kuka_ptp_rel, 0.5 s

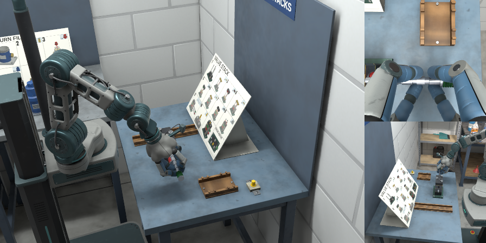R joints 114 -79 0 132 -14 25 113, 335 -299 102, 42 -3 -91, -69 -66 -30, 19, tips 0 -18 157, 18 0 157, 0 20 157, -20 0 157. Torso joints 590. Base. Camera 3 -1466 1080, 25 80 -54, 94 -33 -5

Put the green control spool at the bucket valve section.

PTP_REL {A1 -0.71, A2 -0.89, A3 -0.88, A4 1.27, A5 -1.09, A6 0.01, A7 2.19}
GRIP(4.6)
SET_index({index_x 0.0, index_y -1.0, index_z -0.7})
SET_middle({middle_x -1.0, middle_y 0.0, middle_z 0.0})
SET_ring({ring_x 0.0, ring_y -1.0, ring_z 0.7})
